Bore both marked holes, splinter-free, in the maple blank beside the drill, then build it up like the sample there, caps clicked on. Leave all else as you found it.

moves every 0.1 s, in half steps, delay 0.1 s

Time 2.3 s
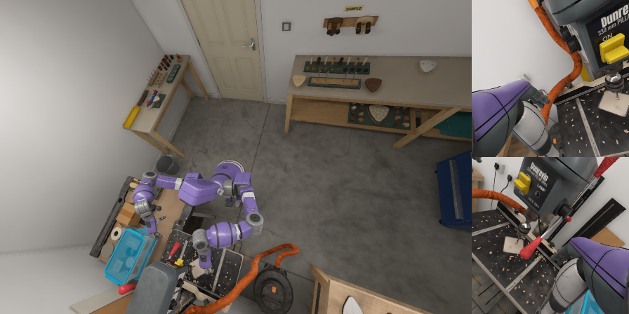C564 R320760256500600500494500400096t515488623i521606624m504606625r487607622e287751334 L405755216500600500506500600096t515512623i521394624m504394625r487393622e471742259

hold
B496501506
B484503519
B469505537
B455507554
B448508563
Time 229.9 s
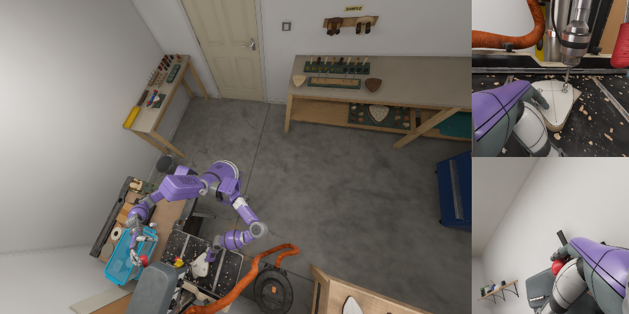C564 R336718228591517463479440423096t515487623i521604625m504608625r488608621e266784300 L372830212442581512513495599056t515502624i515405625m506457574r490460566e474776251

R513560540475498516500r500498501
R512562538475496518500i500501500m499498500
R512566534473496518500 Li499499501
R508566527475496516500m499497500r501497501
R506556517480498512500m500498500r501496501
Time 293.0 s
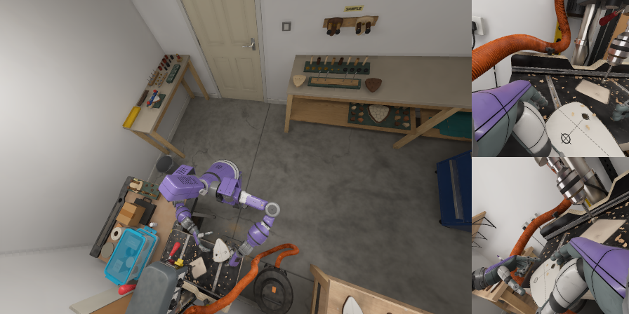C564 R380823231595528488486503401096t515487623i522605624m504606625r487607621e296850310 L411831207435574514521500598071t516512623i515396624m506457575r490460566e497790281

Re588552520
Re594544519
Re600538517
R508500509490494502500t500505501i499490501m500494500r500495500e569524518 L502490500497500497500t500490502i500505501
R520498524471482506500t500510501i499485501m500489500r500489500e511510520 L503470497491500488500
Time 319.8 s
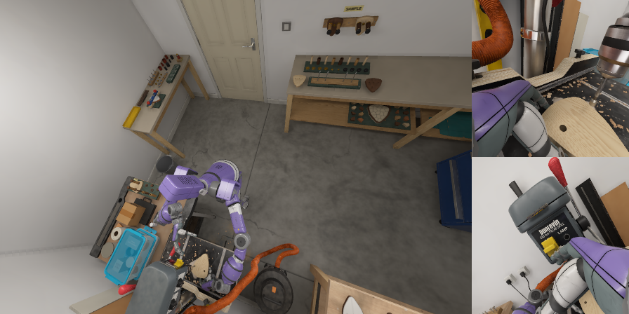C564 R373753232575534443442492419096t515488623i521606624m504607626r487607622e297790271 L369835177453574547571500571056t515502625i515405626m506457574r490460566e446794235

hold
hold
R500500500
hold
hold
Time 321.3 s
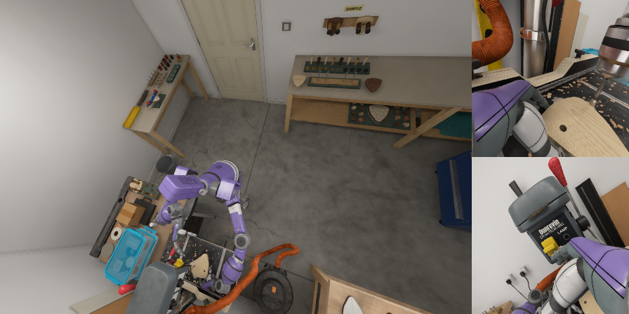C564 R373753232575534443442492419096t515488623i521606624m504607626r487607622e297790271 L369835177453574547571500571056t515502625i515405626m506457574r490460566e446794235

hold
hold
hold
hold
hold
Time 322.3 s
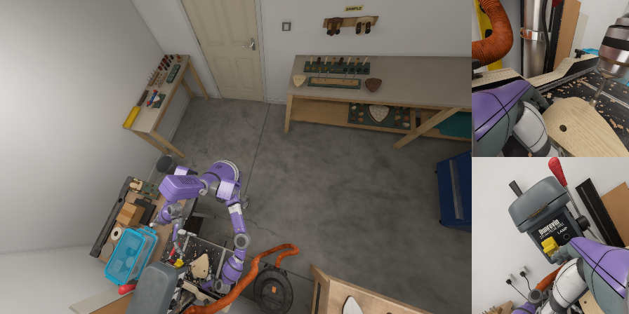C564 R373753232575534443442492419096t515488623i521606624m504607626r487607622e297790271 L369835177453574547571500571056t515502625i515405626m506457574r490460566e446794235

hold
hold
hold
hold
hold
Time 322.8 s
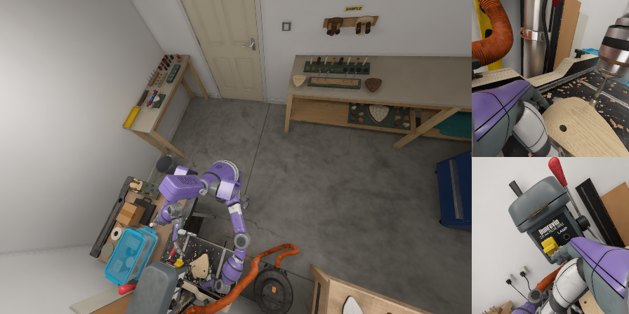C564 R373753232575534443442492419096t515488623i521606624m504607626r487607622e297790271 L369835177453574547571500571056t515502625i515405626m506457574r490460566e446794235

hold
hold
hold
hold
hold
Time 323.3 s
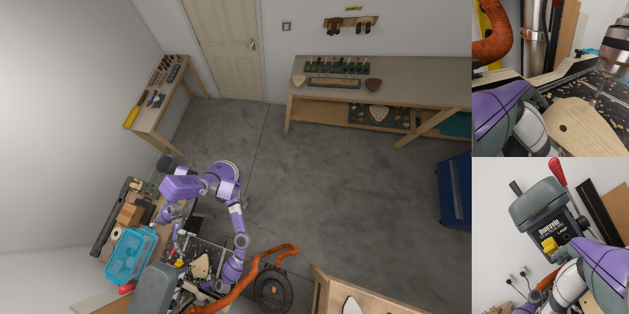C564 R373753232575534443442492419096t515488623i521606624m504607626r487607622e297790271 L369835177453574547571500571056t515502625i515405626m506457574r490460566e446794235

hold
hold
hold
hold
hold
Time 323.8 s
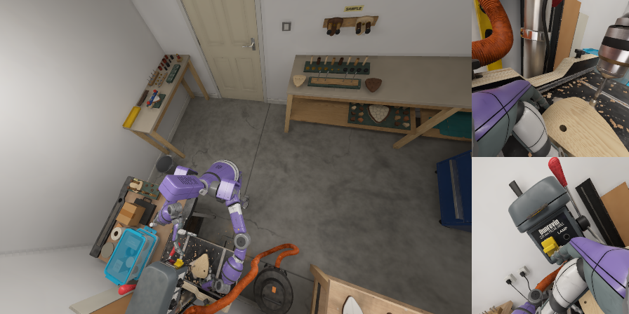C564 R373753232575534443442492419096t515488623i521606624m504607626r487607622e297790271 L369835177453574547571500571056t515502625i515405626m506457574r490460566e446794235

hold
hold
hold
hold
hold
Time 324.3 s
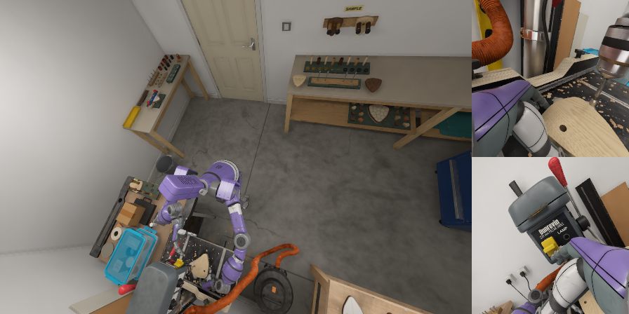C564 R373753232575534443442492419096t515488623i521606624m504607626r487607622e297790271 L369835177453574547571500571056t515502625i515405626m506457574r490460566e446794235

hold
hold
hold
hold
hold
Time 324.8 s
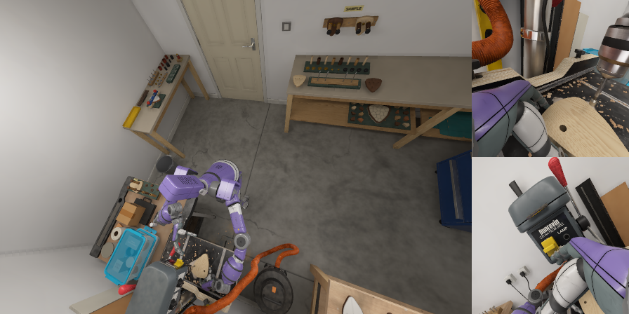C564 R373753232575534443442492419096t515488623i521606624m504607626r487607622e297790271 L369835177453574547571500571056t515502625i515405626m506457574r490460566e446794235

hold
hold
hold
hold
hold
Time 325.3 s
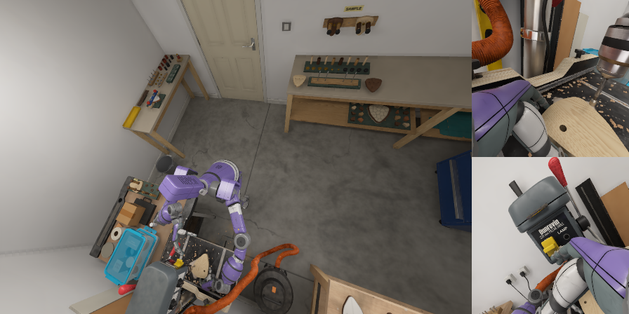C564 R373753232575534443442492419096t515488623i521606624m504607626r487607622e297790271 L369835177453574547571500571056t515502625i515405626m506457574r490460566e446794235

hold
hold
hold
hold
hold
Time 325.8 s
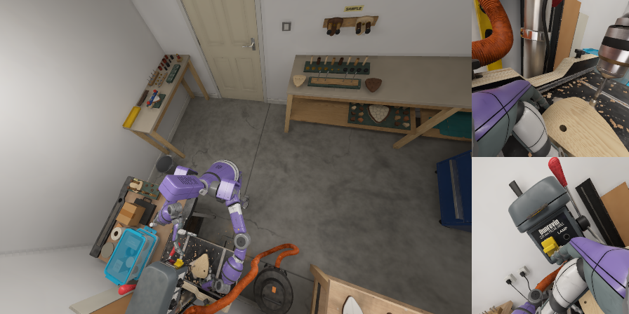C564 R373753232575534443442492419096t515488623i521606624m504607626r487607622e297790271 L369835177453574547571500571056t515502625i515405626m506457574r490460566e446794235

hold
hold
hold
hold
hold
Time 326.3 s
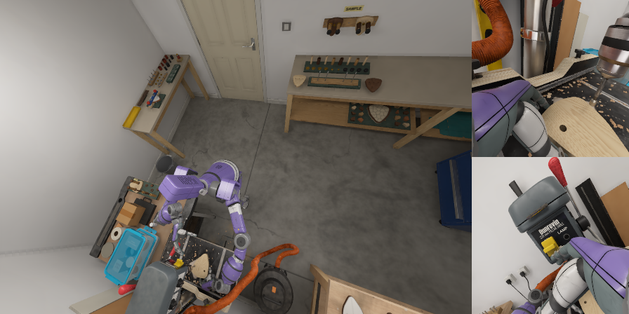C564 R373753232575534443442492419096t515488623i521606624m504607626r487607622e297790271 L369835177453574547571500571056t515502625i515405626m506457574r490460566e446794235

hold
hold
hold
hold
hold
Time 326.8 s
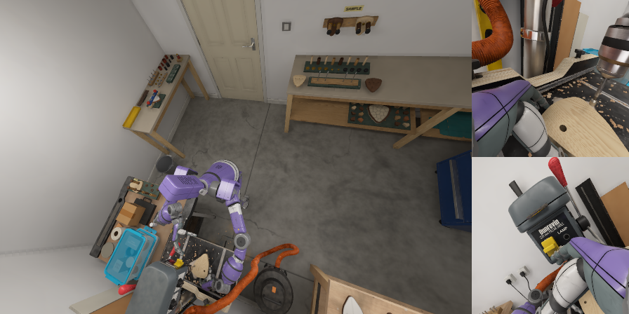C564 R373753232575534443442492419096t515488623i521606624m504607626r487607622e297790271 L369835177453574547571500571056t515502625i515405626m506457574r490460566e446794235

hold
hold
hold
hold
hold
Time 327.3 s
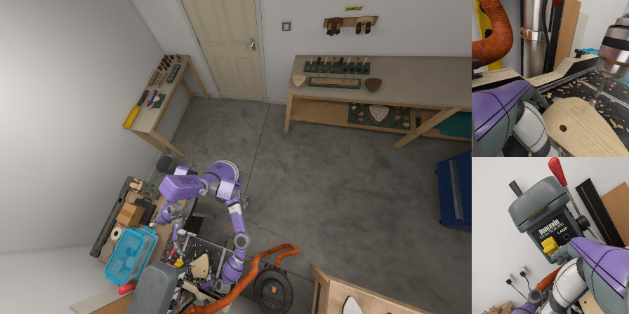C564 R373753232575534443442492419096t515488623i521606624m504607626r487607622e297790271 L369835177453574547571500571056t515502625i515405626m506457574r490460566e446794235

hold
hold
hold
hold
hold
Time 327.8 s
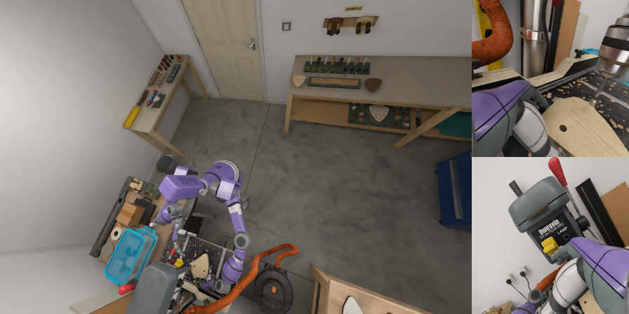C564 R373753232575534443442492419096t515488623i521606624m504607626r487607622e297790271 L369835177453574547571500571056t515502625i515405626m506457574r490460566e446794235

hold
hold
hold
hold
hold
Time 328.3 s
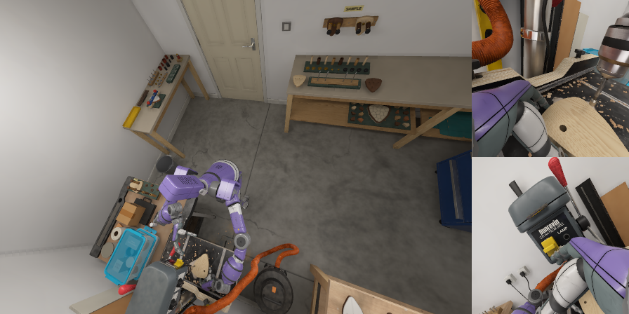C564 R373753232575534443442492419096t515488623i521606624m504607626r487607622e297790271 L369835177453574547571500571056t515502625i515405626m506457574r490460566e446794235

hold
hold
hold
hold
hold
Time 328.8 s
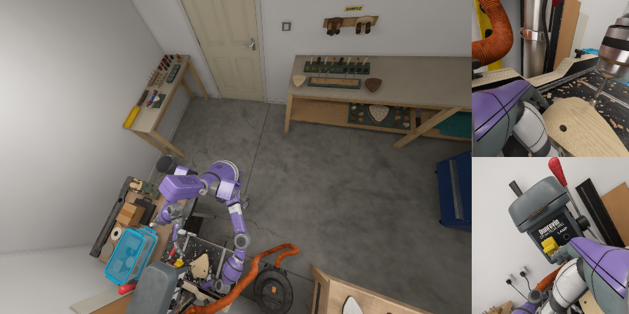C564 R373753232575534443442492419096t515488623i521606624m504607626r487607622e297790271 L369835177453574547571500571056t515502625i515405626m506457574r490460566e446794235

hold
hold
hold
hold
hold
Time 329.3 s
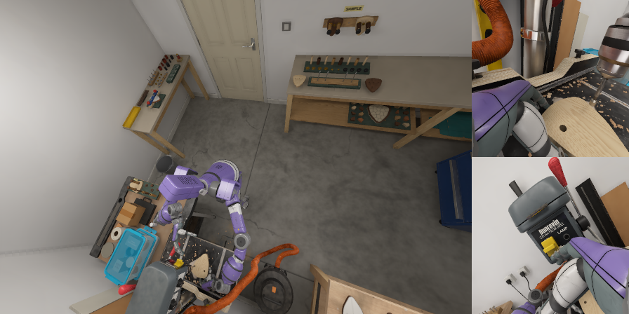C564 R373753232575534443442492419096t515488623i521606624m504607626r487607622e297790271 L369835177453574547571500571056t515502625i515405626m506457574r490460566e446794235

hold
hold
hold
hold
hold
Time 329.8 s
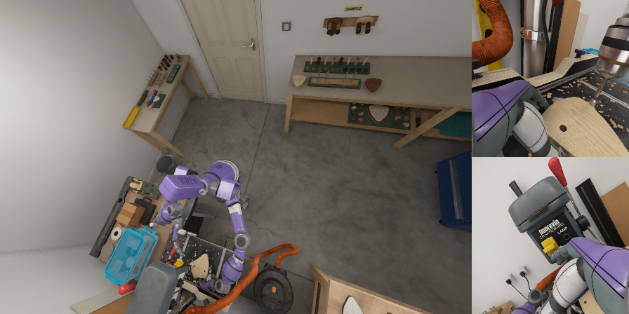C564 R373753232575534443442492419096t515488623i521606624m504607626r487607622e297790271 L369835177453574547571500571056t515502625i515405626m506457574r490460566e446794235

hold
hold
hold
hold
hold
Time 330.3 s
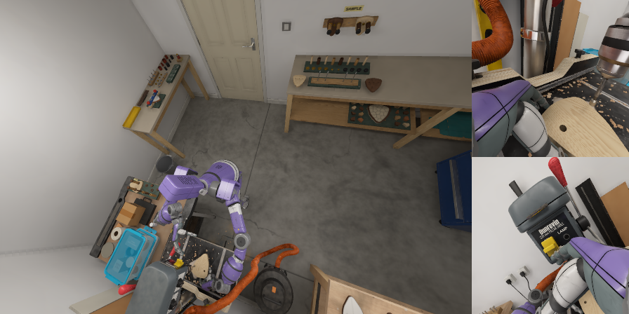C564 R373753232575534443442492419096t515488623i521606624m504607626r487607622e297790271 L369835177453574547571500571056t515502625i515405626m506457574r490460566e446794235

hold
hold
hold
hold
hold
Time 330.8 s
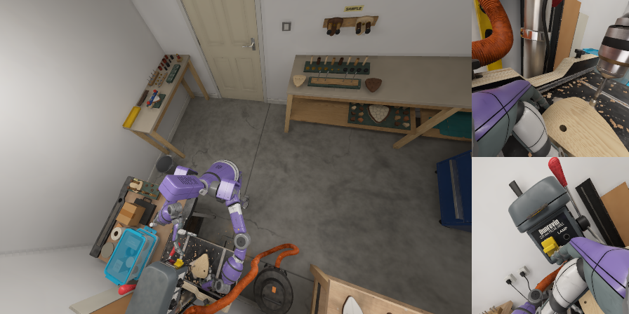C564 R373753232575534443442492419096t515488623i521606624m504607626r487607622e297790271 L369835177453574547571500571056t515502625i515405626m506457574r490460566e446794235

hold
hold
hold
hold
hold
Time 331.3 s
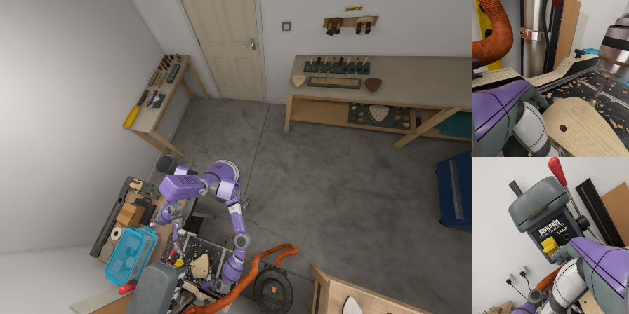C564 R373753232575534443442492419096t515488623i521606624m504607626r487607622e297790271 L369835177453574547571500571056t515502625i515405626m506457574r490460566e446794235

hold
hold
hold
hold
hold
